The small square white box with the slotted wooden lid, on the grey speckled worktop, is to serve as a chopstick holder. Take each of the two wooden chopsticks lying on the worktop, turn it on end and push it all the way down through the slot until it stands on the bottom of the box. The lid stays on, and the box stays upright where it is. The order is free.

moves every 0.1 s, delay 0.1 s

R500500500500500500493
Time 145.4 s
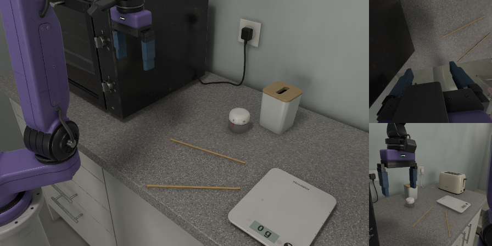C535 R468589443500600500574500433094e439524382

R503502497500503500500
R509505492500508500473
R518510484500512500500
R526515477500514500481
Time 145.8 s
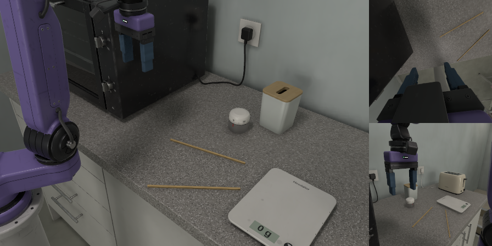C535 R472592439500600500567500425067e440524381

R531519473500515500500
R533520470500514500488
R534521469500513500500
R535521469500512500495
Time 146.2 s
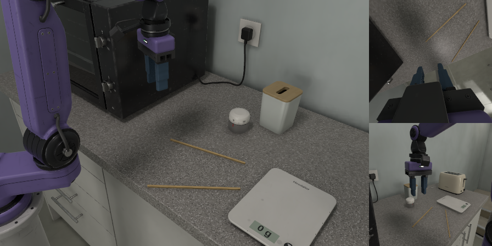C535 R487601426500600500549500413037e444524378

R535521469500512499500
R535522469500511499500
R535522469500511500500
R534522470500511500500
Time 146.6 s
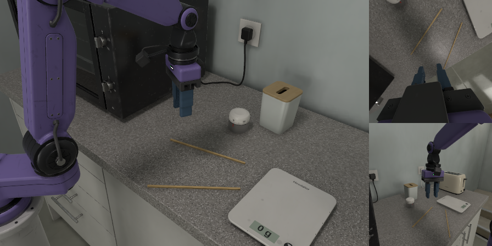C535 R502611412499600500533501405032e452526376

R534522470499512499500
R534523470499513499500
R533525471500513500500
R532527472500514500500
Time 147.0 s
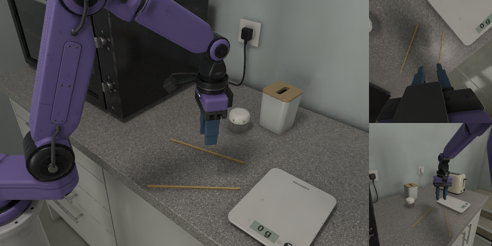C535 R518621398499600500514500401032e465530375

R527528476500514499500
R521528482500512499500
R512524490500508499500
R504517496
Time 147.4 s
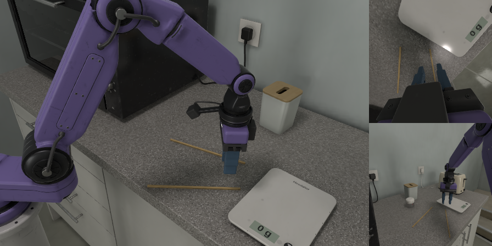C535 R527633390500600500496500400032e476536374

R501511499
R500505500
hold
R500500501
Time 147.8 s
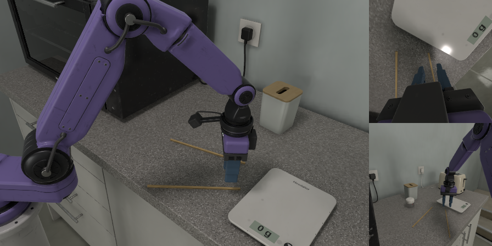C535 R527636390500600500495500400032e477536374

hold
hold
R500502500
R500512500
R500522500
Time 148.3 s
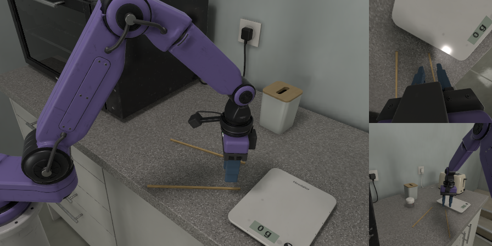C535 R527637390500600500496500400032e478537375

R500525500
R500523500
R500516500
R500508500
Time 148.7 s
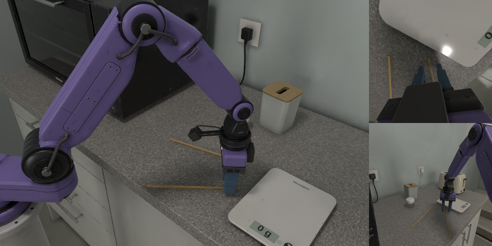C535 R527648390500600500496500400032e483542376

hold
hold
R500500500500500500468
hold
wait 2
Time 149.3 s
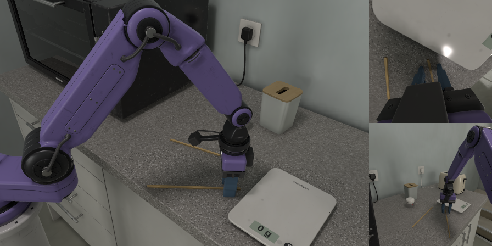C535 R527649390500600500496500400032e484542376

hold
hold
hold
hold
R503486500
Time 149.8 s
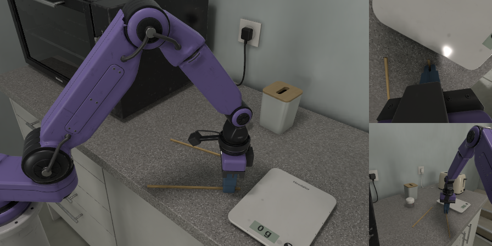C535 R527649390500600500496500400005e484542376

R507471500
R513460501500500496500
R518455502499499492500
R519452505499499489500
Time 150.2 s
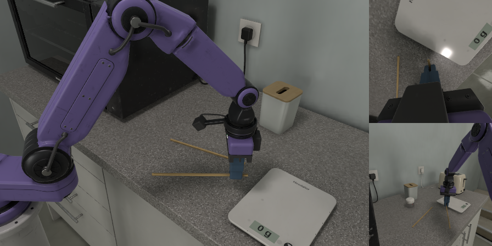C535 R532633390507600500496500400005e476536375

R518450509499500486500
R517450514499500485500
R515451518499499485500
R515452522500499484500
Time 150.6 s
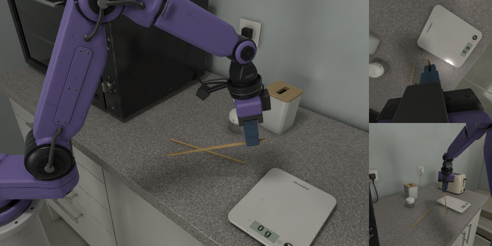C535 R540610396528596498497499400005e465530375

R517454525500499484500
R518456528499499484500
R519458531499500484500
R521460534500500483500
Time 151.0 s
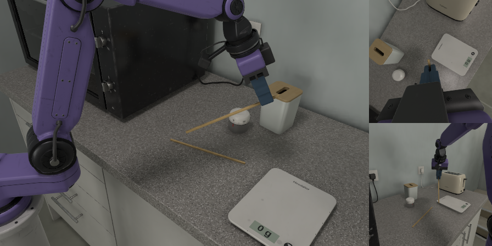C535 R548590408551586498498499400005e460528380

R522463536500499483500
R522466539499499483500
R522468540499499482500
R523471541499499482500
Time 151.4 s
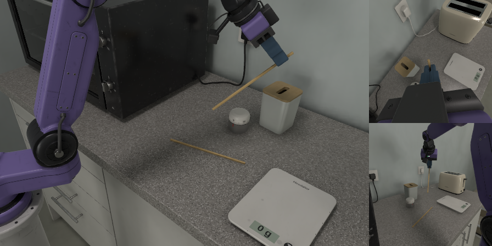C535 R558574425572570497498498400005e461530390

R524473542499499481500e511511526
R524477542499499481500
R522481541500499481500
R521484538500499481500
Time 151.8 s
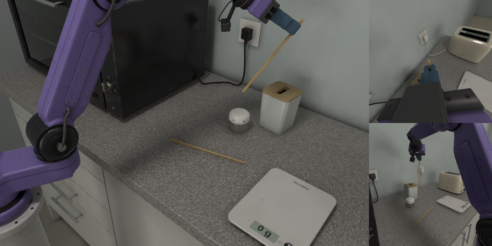C535 R569564444588547497499497400005e466536403

R520487535499499480500
R517490531499499480500
R514494528499499481500
R512498522499499483500
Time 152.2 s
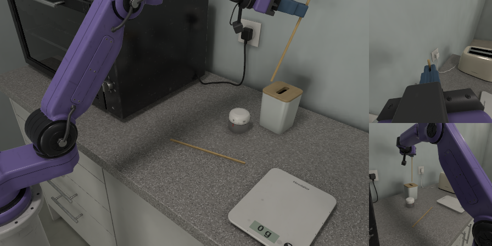C535 R576559458598519498499496400005e471544414

R509502518499499486500
R505508511500499491500
R502512505
R501509501
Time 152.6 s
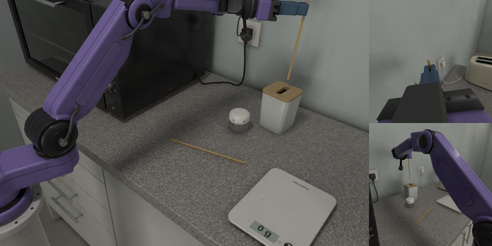C535 R579562463600505499499496400005e474549418

R500505500
hold
hold
hold
R500506500
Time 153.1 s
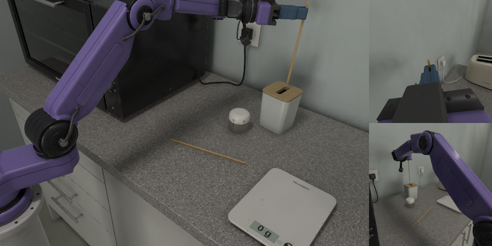C535 R579563463600505499499495400005e474550418

R499513500
R498516500
R499519499
R499525499
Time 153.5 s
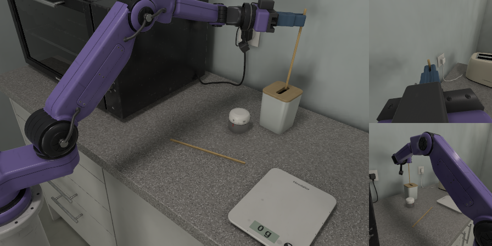C535 R579570463600505499499495400005e475551418

R498532499
R498536498
R498538498
R498538499
